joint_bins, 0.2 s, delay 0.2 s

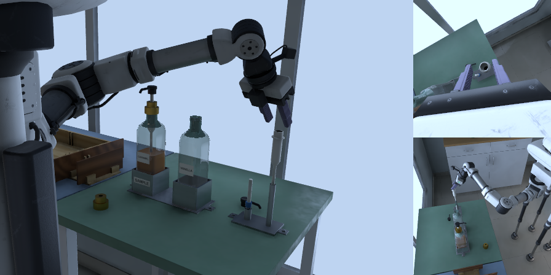R joints -18 100 72 96 105 83 -48, 786 -319 288, 51 -29 -81, -50 -86 0, 45. Torso joints 581. Base. Camera -139 -397 491, 93 25 -27, 27 -96 5

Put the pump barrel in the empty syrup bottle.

128 126 129 129 129 126 129 97 128 128 128 128
